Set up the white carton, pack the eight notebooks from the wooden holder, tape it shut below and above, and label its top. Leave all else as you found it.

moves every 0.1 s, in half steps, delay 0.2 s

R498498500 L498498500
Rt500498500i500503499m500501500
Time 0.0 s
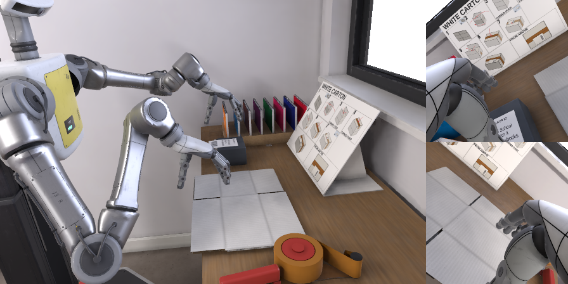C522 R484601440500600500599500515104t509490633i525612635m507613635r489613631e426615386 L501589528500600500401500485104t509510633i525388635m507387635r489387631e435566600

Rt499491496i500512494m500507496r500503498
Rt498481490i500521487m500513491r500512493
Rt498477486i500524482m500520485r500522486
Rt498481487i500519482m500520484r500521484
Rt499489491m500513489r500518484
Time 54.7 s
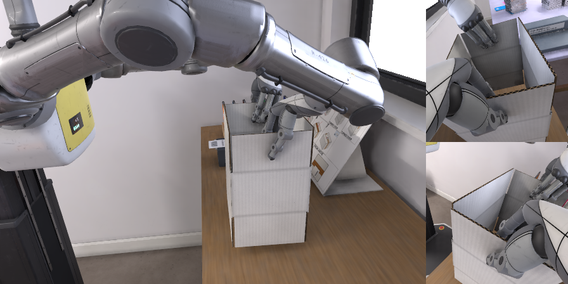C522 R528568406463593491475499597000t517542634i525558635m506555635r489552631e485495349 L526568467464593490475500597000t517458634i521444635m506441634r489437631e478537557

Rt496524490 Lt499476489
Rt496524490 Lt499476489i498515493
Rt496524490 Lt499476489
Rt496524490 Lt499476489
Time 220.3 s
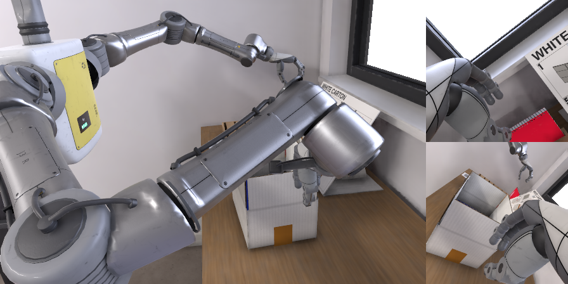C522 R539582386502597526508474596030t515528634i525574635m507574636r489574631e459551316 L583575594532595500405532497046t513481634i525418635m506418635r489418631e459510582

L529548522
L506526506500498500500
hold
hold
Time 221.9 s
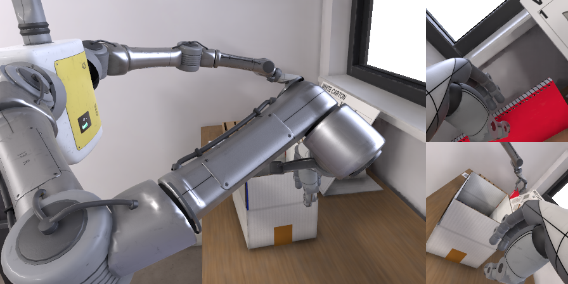C522 R539582385502597526508474596030t515528634i525574635m507574636r489574631e459551315 L591599600532595501405532496025t515471634i525428635m506431635r489429631e471536570

L496508496t501496500i500504500m500505500r500504500
L494506496t501496500i500504500m500505500r500504500
L494502496t501496500i500504500m500505500r500504500
L494500496t501496500i500504500m500505500r500504500
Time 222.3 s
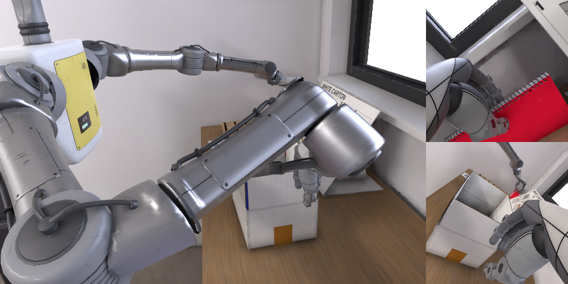C522 R539582385502597526508474596030t515528634i525574635m507574636r489574631e459551315 L591601600532595501405532496014t516466634i525433635m506437635r489434631e472539568

Lt501496500i500505500m500505500r500505500
L494500496t500501500i500505500m500500499r500505500
L494500496i500505500r500505500
L494502496i500505500r500499500
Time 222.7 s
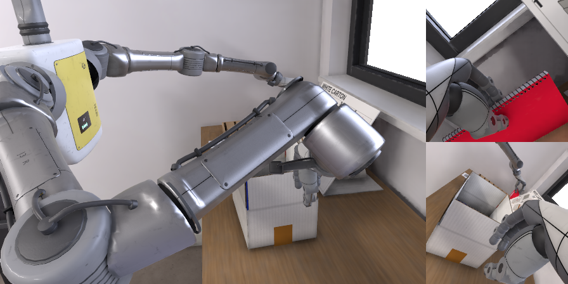C522 R538582385502597526508474596030t515528634i525574635m507574636r489574631e459551315 L591601600532595501405532497008t516464635i525439635m506440636r489439632e473539567

Li500505500
Lt501490497i499504498m500502499r500502499
Lt502480494i498508496m500505498r500503499
Lt503472490i497513493m500507497r500504499
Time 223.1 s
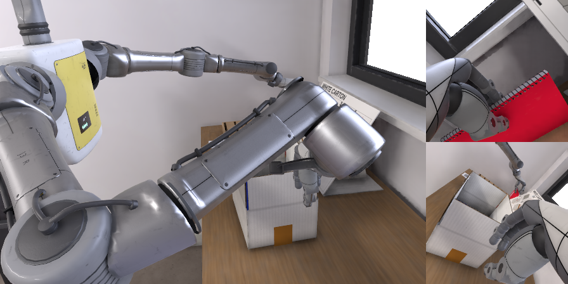C522 R539582385502597526508474596030t515528634i525574635m507574636r489574631e459551316 L591602600532595501405532496008t516465634i525442636m506440635r489439631e473540566

L494496496t503475490
Lt502476491i497515494m500507497r500504498
Lt502476491r500505498
L494488496t502476491
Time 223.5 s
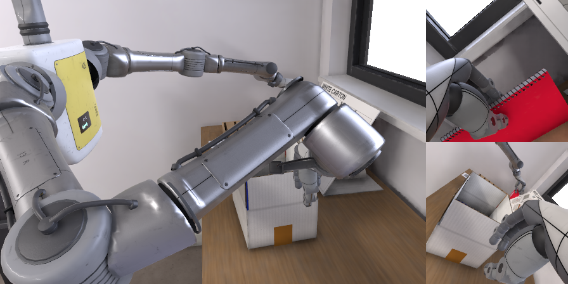C522 R539582385502597526508474596030t515528634i525574635m507574636r489574631e459551315 L591602600532595501405532497005t517462634i525441635m506440635r489439631e474540565

L494476496t502476491r500504498
L494452496t502476491
L492424497t502476491e486442529
L484404497500500502500t502476491e484424531
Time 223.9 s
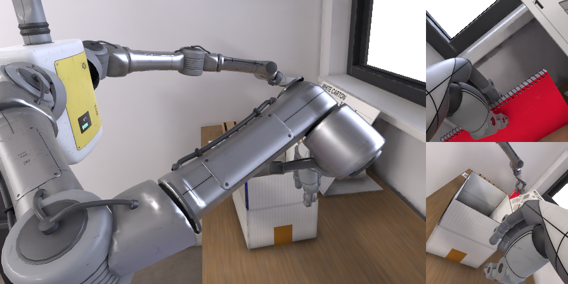C522 R539582386502597526508474596030t515528634i525574635m507574636r489574631e459551315 L592598600532595501405532497005t516462634i524441636m507441635r488440631e472537569

L472394496499500510500t502476491
L460390494499500520500t502476490r500502499
L446390495498500530500t502475490r500501500
L439392490498500536500t502475490
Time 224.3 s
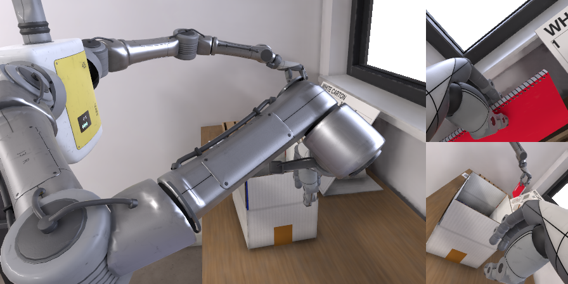C522 R539582385502597526508474596030t515528634i525574635m507574636r489574631e458550315 L586575600522597501403523496004t516462634i524442635m507442634r488441630e466519576

L438400476498500536500t502476490e495428490
L445418449498500528500t501476490e488432495
L455442413499500516500t501476490r500502499e470436506
L459464382500498506500t501476490
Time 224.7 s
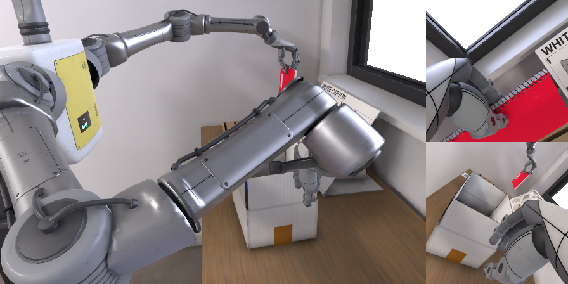C522 R539582386502597526508474596030t515528634i525574635m507574636r489574631e459551316 L575559595503600500400503496004t516462634i524442636m507442634r488441631e461502578

L462478366500498502500t501476491
L463484362t501476491
L467486360498498502500t501476491e497470488
L467486360t501475490e509472481
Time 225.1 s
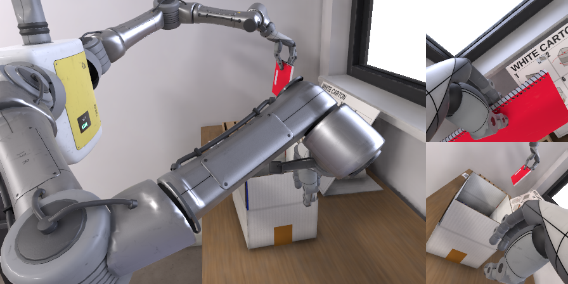C522 R538582385502597526508474596030t515528634i525574635m507574636r489574631e459551316 L566554569501600500400501494004t516462634i524442635m507442634r488441630e453492581

L467484358498498500500t501475490r500501500e517476477
L465484360500498500500t501475490e522480473
L465484360500498500500t501476490e530480464
L465486362498498502500t501476490r500502499e535480458
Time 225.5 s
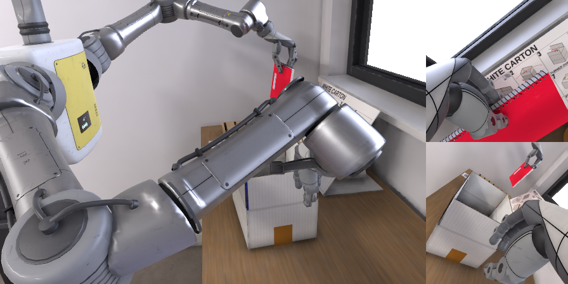C522 R539582385502597526508474596030t515528634i525574635m507574636r489574631e459551316 L560551540501600500400501492004t516462634i524442635m507442634r488441631e454486578

L465486362498498502500t501476490e541480451
L462488364500498500500t500476491i498514494e543480447
L458488366500498498500t500476491e543482443
L456492366500500498500t500476491e544484437
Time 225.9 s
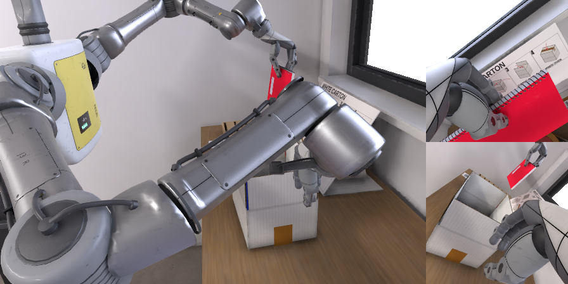C522 R539582385502597526508474596030t515528634i525574635m507574636r489574631e459551316 L553549511501600500401501489004t516462634i524442635m507442634r488441631e461481569

L454492369500500496500t500475491i498513494e544484431
L450494369500500494500t500475490e543484425
L448494369500500492500t500475490e543484419
L448496371500500494500t500475490e542484409
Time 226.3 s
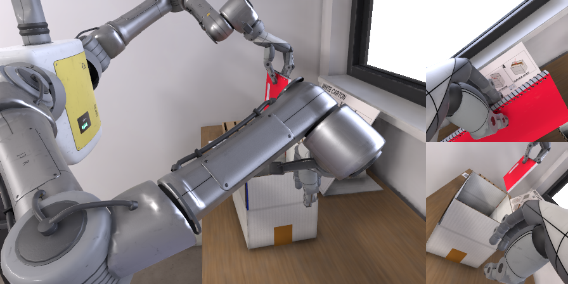C522 R539582385502597526508474596030t515528634i525574635m507574636r489574631e459551316 L543548483504600500401504489004t516463634i525443635m507442634r488441631e469477555

L448496371502502494500t500475490e540486401
L446498371502502494500t500475490i497512495e537490393
L446496369500500494500t500475490e531490386
L455496395500500494500t500475490e522492402
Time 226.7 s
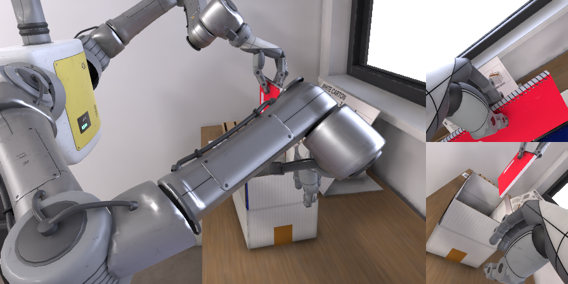C522 R539582385502597526508474596030t515528634i525574635m507574636r489574631e459551316 L533547455509600501401510489004t516463634i525443635m507442634r488441631e477474535

L475496447t500475490
L491496491t500475490
Lt500475490
Lt500475490
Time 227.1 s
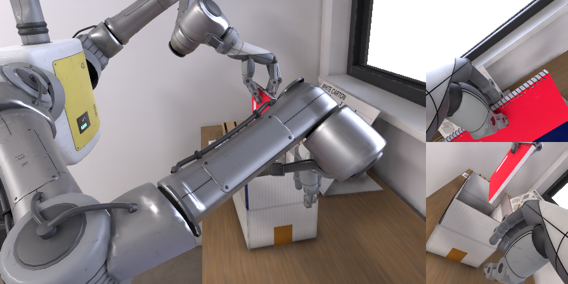C522 R539582385502597526508474596030t515528634i525574635m507574636r489574631e459551316 L527547440512599502401512489004t516462634i525442635m507442634r488441631e479472522

Lt500475490
L496500498500500502500t500475490
L494526500499500512500t500475490
L492556502495500524500t500475490
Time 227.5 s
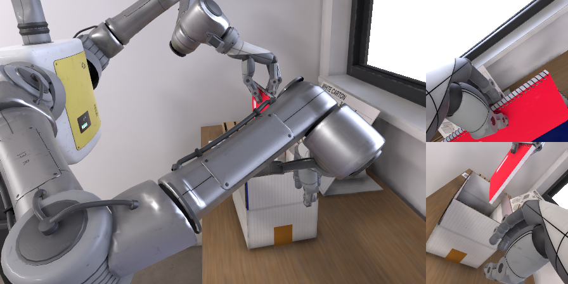C522 R539582385502597526508474596030t515528634i525574635m507574636r489574631e459551316 L527547441511599501401512489004t516462634i525442635m507442634r488441631e479472522

L492574502496502532500t500475490
L492574502496502534500t500475490e524548495
L488574501496500532500t499475490e522546493
L486570501496500528500t499475490e522550495
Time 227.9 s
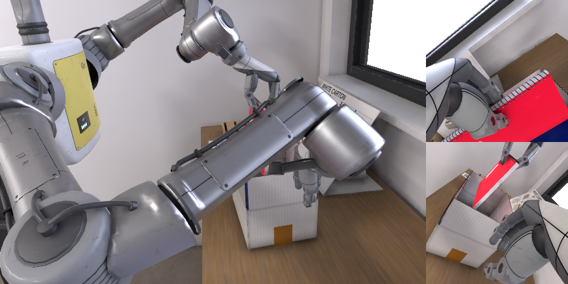C522 R539582385502597526508474596030t515528634i525574635m507574636r489574631e459551316 L525562441490600499401490490004t516462634i525442635m507442634r488441631e484481522

L486568501497500524500t499475490e520548495
L486570501497500522500t499475490e520552493
L486570501497500522500t499475490e520556493
L488566501497500522500t499475490e518554493
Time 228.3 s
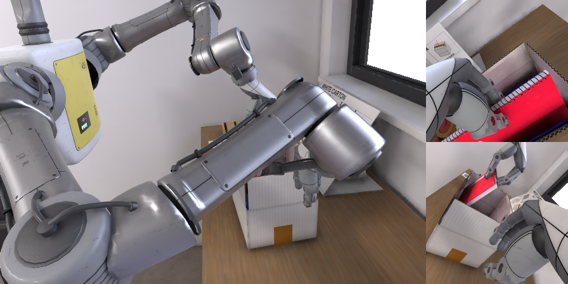C522 R539582385502597526508474596030t515528634i525574635m507574636r489574631e459551316 L522577440471596497405471490004t516462634i525442635m507442634r488441631e488490521

L490542501497500514500t499475490r501501500e511536491
L494514502t499475490
L496498502t499475490
Lt499475490
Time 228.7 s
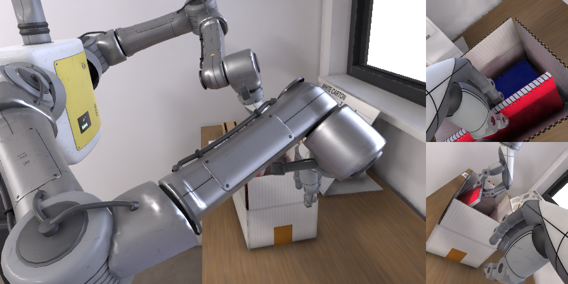C522 R539582385502597526508474596030t515528634i525574635m507574636r489574631e459551316 L520587440461592496409461491004t516462634i525442635m507442634r489441631e490497521

Lt499475490r500502500
Lt499475490
L498498504t499475490
Lt499475490r500503499
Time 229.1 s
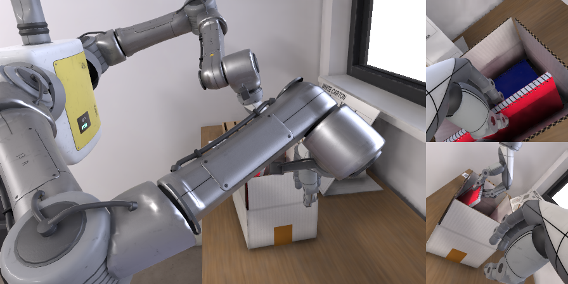C522 R539582385502597526508474596030t515528634i525574635m507574636r489574631e459551316 L520587440461592495408461491004t516462634i525442635m507442634r489441631e490497521

Lt499475490
Lt499475490
Lt499475490
Lt499475490
L504502504502500498500t499486495i499507497m500503498r500501499
L516508505501500490500t500499500i500501500m500501500r500501500
L524514505501500484500t500501500i500499500m500499500r500499500
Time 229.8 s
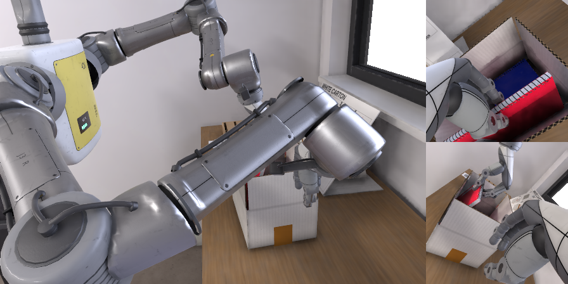C522 R539582385502597526508474596030t515528634i525574635m507574636r489574631e459551316 L520587440462592496408461491004t516463634i525442635m507442634r489442631e490498521

L528516506501500480500
L526520506503500478500i500499500m500499500r500498500
L524522505503500476500t500500499i500499500m500499500
L520522503502500474500t499504500i500495500m500495500r500496500
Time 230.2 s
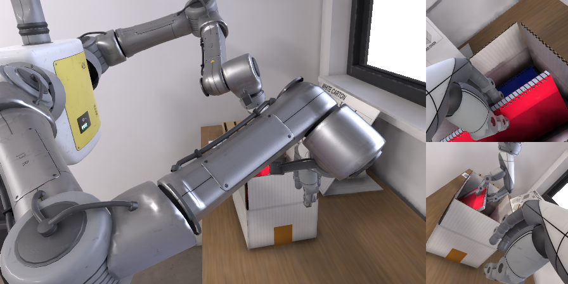C522 R539582385502597526508474596030t515528634i525574635m507574636r489574631e459551316 L527590441473596497404472490008t516465635i525441635m507440634r489440631e491500520

L518520503502500472500t499507499i500489499m500490500r500489500
L512518503502500470500t498510499i500484499m500487500r500483500e505518488
L506514504502500470500t498510500i499482499m500488501r500488499
L504508502504500468500t499509500i498482498m500489500r500490499
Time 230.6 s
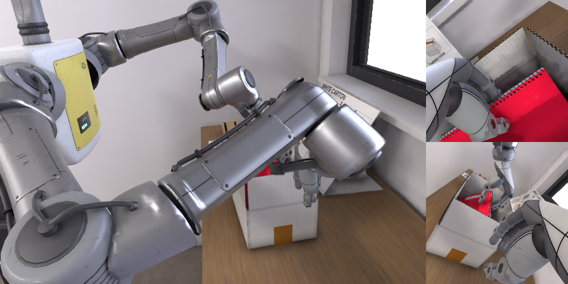C522 R539582385502597526508474596030t515528634i525574635m507574636r489574631e459551316 L533595442494600499401494490026t515472634i525429635m507430634r489428632e492504519

L502508504504498468500i499491500m500492501r499494500
L502506502502500474500t500502500i500500501r499495500
L500504502501500486500i501505501r500498500
L498500502500500496500i501504501r501500500
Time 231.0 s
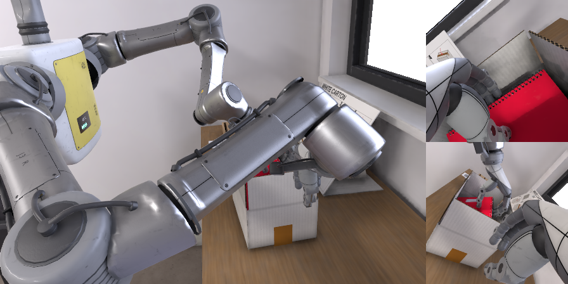C522 R539582385502597526508474596030t515528634i525574635m507574636r489574631e459550316 L535597442514599502401514490048t514480634i524413634m507419635r489418631e492508517

Lr500501500
hold
Le502518504
Le504560528
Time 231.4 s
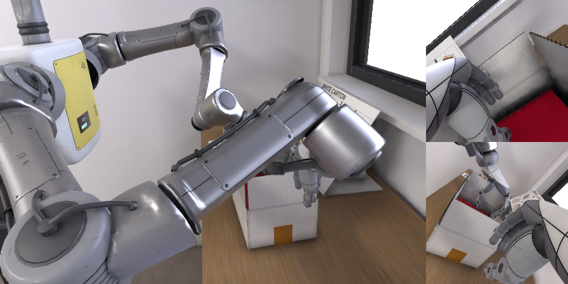C522 R539582385502597526508474596030t515528634i525574635m507574636r489574631e459550316 L535597442517598502402517490046t514480634i525418635m507418636r489417631e493509516

Le503596542
L498502502e496614538
Le490620533
Le485616521
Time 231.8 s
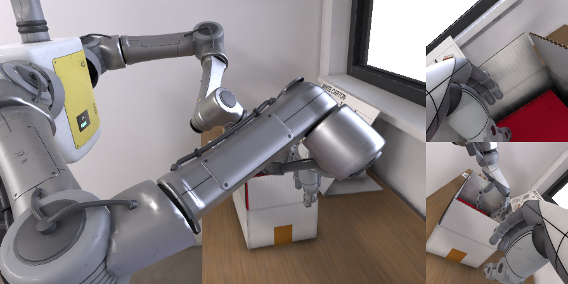C522 R539582385502597526508474596030t515528634i525574635m507574636r489574631e459551316 L535597442517599502402517490046t514480634i525418635m507418636r488417631e493525523

L496498502e479616513
Le472620506
Le468616496
Le465608486
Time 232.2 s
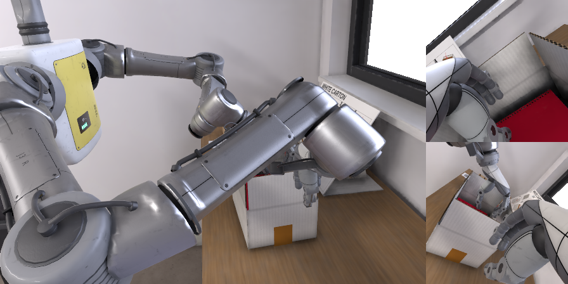C522 R538582385502597526508474596030t515528634i525574635m507574636r489574631e459551316 L535597441517599501402517490046t514480634i525418635m507418636r488417631e489549527

L498500502e461604478
Le471570482
L498500502
hold
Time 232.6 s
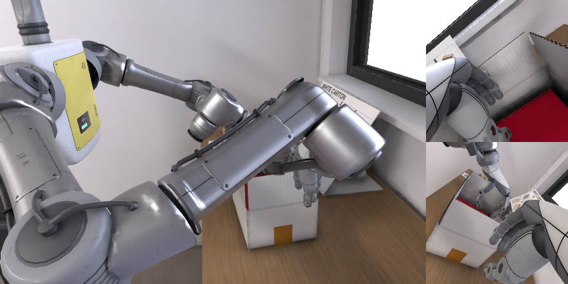C522 R539582385502597526508474596030t515528634i525574635m507574636r489574631e459551316 L535597442517599501402517490046t514480634i525418635m507418636r488417631e482568524

hold
hold
Re506494502
Re506474496
Re507452492
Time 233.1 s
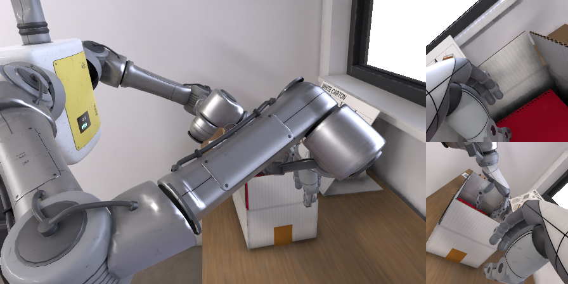C522 R539582385502597526508474596030t515528634i525574635m507574636r489574631e459550315 L535598442517599502402517490046t514480634i525418635m507418636r488417631e481569524

Re507444492
Re508444494
Re508456498
hold
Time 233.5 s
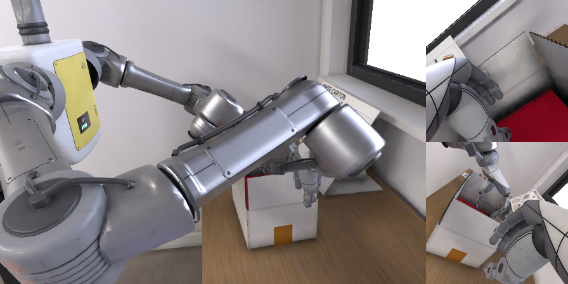C522 R539582385502597526508474596030t515528634i525574635m507574636r489574631e459539313 L535597442517598502402517490046t514480634i525418635m507418636r488417631e481569524

hold
hold
R498498506500498500500t501505500i500497500m500496500r500497500 L498456502t499503500i500497500m500497500r500497500
R499500512500496500500t501506500i500496500m500494500r500495500 L496416504t499507500i500493500m500493500r500494500
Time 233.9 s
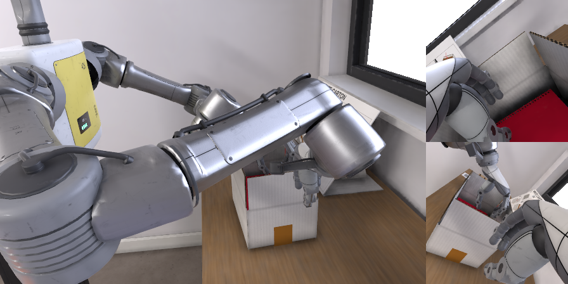C522 R539582385502597526508474596030t515528634i525574635m507574636r489574631e459536313 L535597442517598502402517490046t514480634i525418635m507418636r488417631e481569524

R499500516500494500500t501506500i500495500r500495500 L489406511500502500500t498510500i500491500m500491500r500491500e520456501
R499500516i500495500m500496500r500495500 L483424515500506500500t498511500i500490500m500490500r500489500e515460513
R499500514500496500500i499499500m500499500r500497500 L483450517502522502500t498511500i500490500m500489500r500489500
R497500514500496500500t501509498i499496499m500496499 L485474517504538504500t498510500i500489500m500489500r500489500
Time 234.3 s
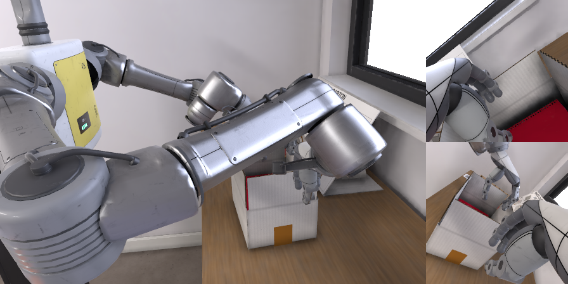C522 R539582387501597526505474596018t516534634i525569635m506568636r489569631e461537314 L534583443517598501402517491062t512488634i525410635m507410636r488410631e485561525

R499500516500496500500t500501500i500499500m500499500 L485488519504544506500t498510500i500489500m499489500r500490500
R499500516500496498500t500498500i500499500 L483492519502546506500t498510500i500490500m499490500r500490500
R499500514500494498500 L481494519502548506500t498510499m500490499r500491500
R499500512 L479496521502548504500i500494499r500493500
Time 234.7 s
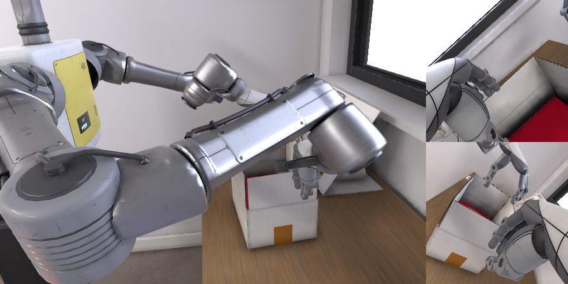C522 R539583390500596526502474596011t517538634i525566635m506565635r489567631e463538316 L531577446515599500403515517090t510502634i525395636m506396636r488395631e483557536

R499500514500496500500 L479498521502546504500
R499500514500496500500 L477498523502546506500m500499500
R501500514500494500500 L477500523502548506500e482474557
R501500514 L477500523502548506500
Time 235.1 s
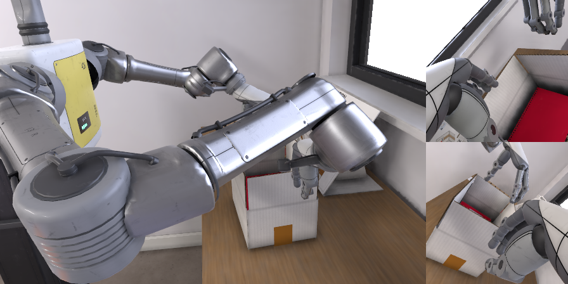C522 R539583393500596526499474596015t516535634i524566635m506566636r489567631e465539317 L527577450512599498414511550104t509510633i525388635m507388635r488387632e480554549

R499498514498496500500 L479500523502546506500
R497500514498496500500 L479498523502546506500
R499500514500496500500 L477500523502548506500
R499500514500496500500 L477500523502548506500
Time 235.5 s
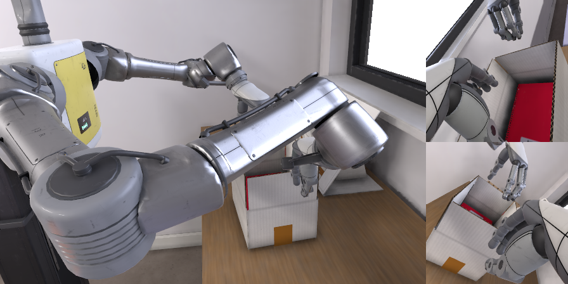C522 R540584395499597526495474597015t516535634i524566635m506566636r489567631e467540319 L523577454507600498435506576104t509510633i525388635m507387635r488387632e476548558

R499500514500494500500 L477498523502546506500
R499500514 L479498523502546506500
R499500516500496500500 L479500523502546506500
R499500514500496498500 L479500521502544506500
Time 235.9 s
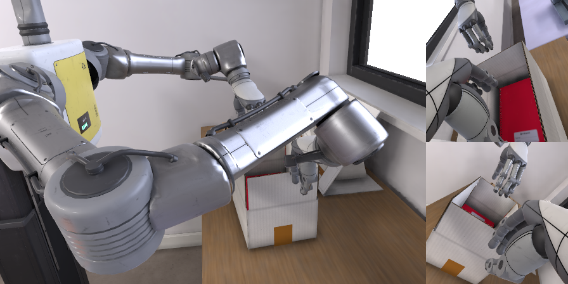C522 R540584398498597526492474596015t516535634i524566635m506566636r489567631e469541321 L518577459503600499465502594104t509510633i525388635m507387635r488387632e474542564

L487500515502528504500
hold
hold
hold
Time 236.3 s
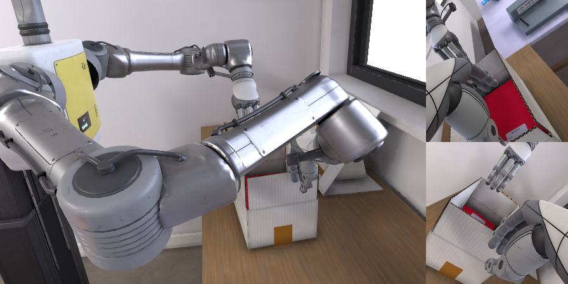C522 R540585400498597526490474596015t516535634i524566635m506566636r489567631e470541322 L515577462500600500490500599104t509510633i525388635m507387635r488387632e474539565

R499516518500498500500e513506515 L498518502
R498534534 L498538502
R497532546 L498550500
R493520549 L498548496
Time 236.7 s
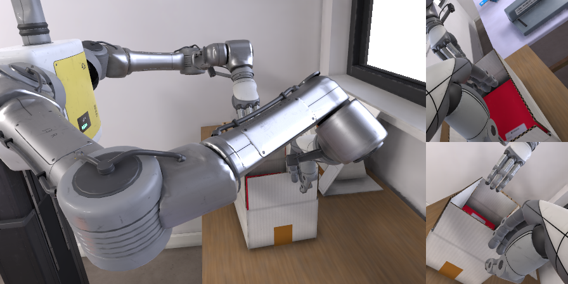C522 R540587402497597526489474596015t516535634i524566635m506566636r489567631e472543324 L515580462500600500489500599104t509510633i525388635m507387635r488387632e474541565

R491514551m500501500 L497536488
R491516549 L499520482
R491522545m500504501 L501508476
R492528541 L502502470
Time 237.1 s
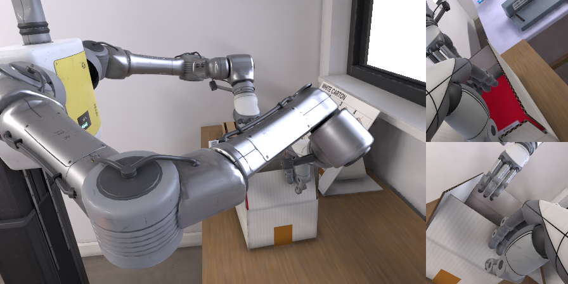C522 R540592411497597526489474596014t516535634i524566635m506563634r489567631e474546328 L515589460500600500490500599104t509510633i525388635m507387635r488387632e474546562

R494534532m500505501 L502502464
R495536524m500505502 L504506462
R497534514i501502501e509514515 L504510462t500497501
R497532508i501502501 L502514464t501496501
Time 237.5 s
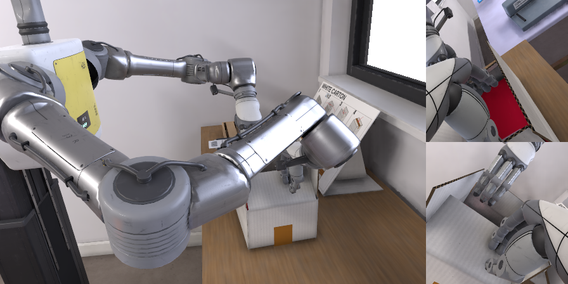C522 R539598419497597526489474596014t516535634i524564634m506566635r489567631e476550331 L516590454500600500489500599104t508513632i525388635m507387635r488387632e478548556

R498528504i501502501 L502520466t501494502
R498526502m501500500 L500524468t501492503
Rm500498499 L500530472t501489503
L501534478t502488504
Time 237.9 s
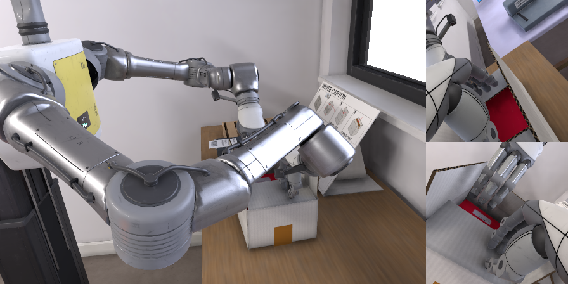C522 R539602420498597526489474596015t516537633i525566635m506569636r489567631e476552332 L517593446500600500489500599104t508517631i525388635m507387635r488387632e480551550

R496512504t499496502 L499536484t502488504
Rt499494502m500499500 L499534488t501489504
L498530492t501490503
Rt499492502 L496524494t501490503
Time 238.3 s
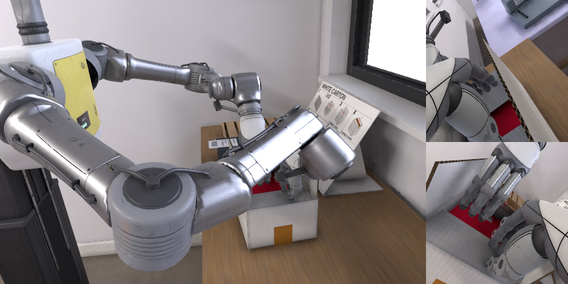C522 R539604420498597526489474596011t517539633i525567635m506567635r489567631e476552333 L518600442500600501490499599104t509511633i525388635m507387635r488387632e481555546

L498518498
R496502500t498491503 L498512500
R496472500
R496436498t498490502 Lt501495501
